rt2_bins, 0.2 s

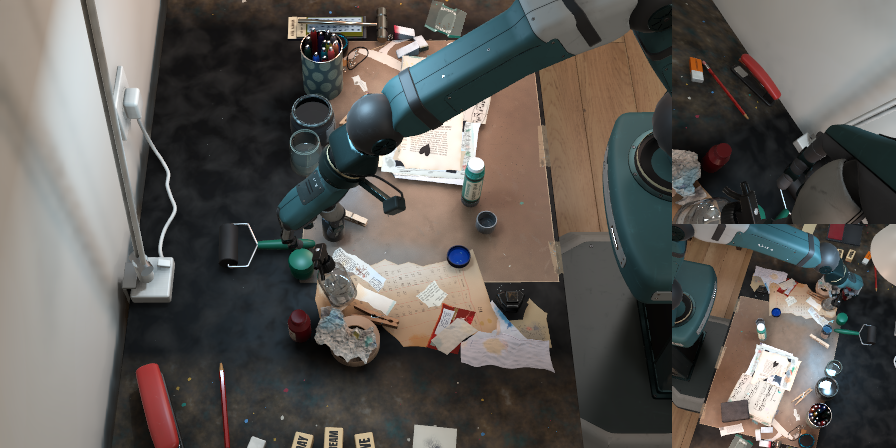R 601 152 145, -9 -6 -99, 95 30 -10, 21, tips 15 22 124, 15 72 126, 6 44 75. Camera 537 871 1384, 2 -51 -86, -100 -1 -2

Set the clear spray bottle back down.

0 131 126 125 133 145 107 200 128 128 128 128 128 128 128 128 128
